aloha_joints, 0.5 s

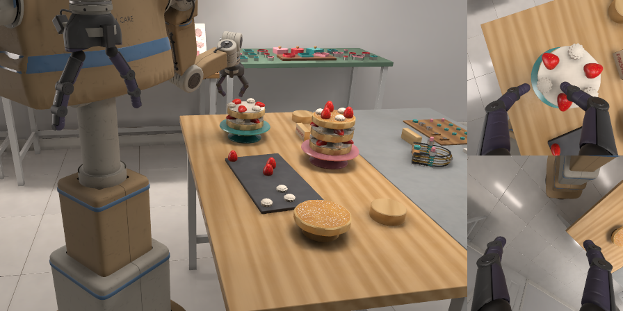R joints 128 32 -109 106 -84 31 71, 366 -249 1301, 0 0 -100, 0 100 0, 126, tips 0 -74 146, 0 74 147. L joints -15 15 88 98 29 -94 99, -105 711 1041, -21 33 -92, 84 54 0, 50, tips 0 33 146, 0 -33 147. Torso joints 732. Base. Camera 941 -661 1522, -55 73 -40, 79 61 3
[-0.261, 0.256, 1.543, 1.709, 0.500, -1.639, 1.726, 0.40, 0.000, 0.033, 0.146, 0.000, -0.033, 0.147, 2.241, 0.557, -1.900, 1.856, -1.462, 0.548, 1.234, 1.00, 0.000, -0.074, 0.146, 0.000, 0.074, 0.147, 0.732, 0.000, 0.000, 0.000]

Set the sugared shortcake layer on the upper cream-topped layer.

[-0.340, 0.241, 1.326, 1.895, 0.526, -1.777, 1.866, 1.00, 0.000, 0.079, 0.144, 0.000, -0.081, 0.143, 2.240, 0.557, -1.901, 1.855, -1.462, 0.548, 1.233, 1.00, 0.000, -0.074, 0.146, 0.000, 0.074, 0.147, 0.732, 0.000, 0.000, 0.000]
